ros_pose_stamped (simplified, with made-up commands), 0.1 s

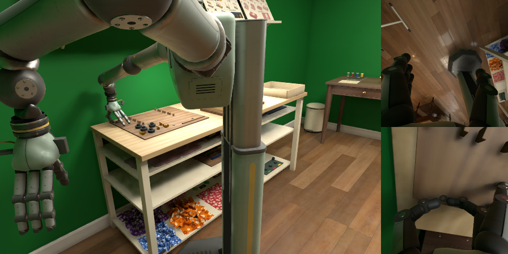R 474 -726 9, 0 2 -100, -81 58 1, 10, tips 0 -16 129, 23 98 133, 0 11 130, -23 98 134. L 426 368 203, 0 0 -100, 0 -100 0, 126, tips 0 76 145, 23 -74 147, 0 -74 147, -23 -74 147. Base. Camera 192 837 503, -12 -93 -34, -99 15 -5
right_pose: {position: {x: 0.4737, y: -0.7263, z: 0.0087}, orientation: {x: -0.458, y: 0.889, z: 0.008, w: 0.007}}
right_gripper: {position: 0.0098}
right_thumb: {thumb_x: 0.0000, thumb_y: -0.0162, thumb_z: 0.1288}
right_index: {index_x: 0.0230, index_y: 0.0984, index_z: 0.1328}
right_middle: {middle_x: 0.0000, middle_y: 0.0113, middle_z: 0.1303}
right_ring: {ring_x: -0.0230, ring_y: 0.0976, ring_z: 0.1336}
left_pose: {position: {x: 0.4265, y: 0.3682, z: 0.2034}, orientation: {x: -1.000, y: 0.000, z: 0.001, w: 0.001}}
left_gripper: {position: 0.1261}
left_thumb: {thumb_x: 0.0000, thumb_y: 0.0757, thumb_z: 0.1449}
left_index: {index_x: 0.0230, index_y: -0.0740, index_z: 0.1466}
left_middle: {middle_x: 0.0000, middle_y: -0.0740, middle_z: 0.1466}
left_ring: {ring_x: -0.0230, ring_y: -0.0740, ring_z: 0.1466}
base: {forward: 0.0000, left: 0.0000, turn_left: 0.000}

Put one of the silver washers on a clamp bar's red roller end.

right_pose: {position: {x: 0.4741, y: -0.7264, z: 0.0085}, orientation: {x: -0.458, y: 0.889, z: 0.005, w: 0.009}}
right_gripper: {position: 0.0000}
right_thumb: {thumb_x: 0.0000, thumb_y: -0.0123, thumb_z: 0.1268}
right_index: {index_x: 0.0230, index_y: 0.0929, index_z: 0.1373}
right_middle: {middle_x: 0.0000, middle_y: 0.0065, middle_z: 0.1278}
right_ring: {ring_x: -0.0230, ring_y: 0.0913, ring_z: 0.1380}
left_pose: {position: {x: 0.4266, y: 0.3678, z: 0.2034}, orientation: {x: -1.000, y: 0.000, z: 0.001, w: 0.001}}
base: {forward: -0.0002, left: 0.0000, turn_left: 0.000}
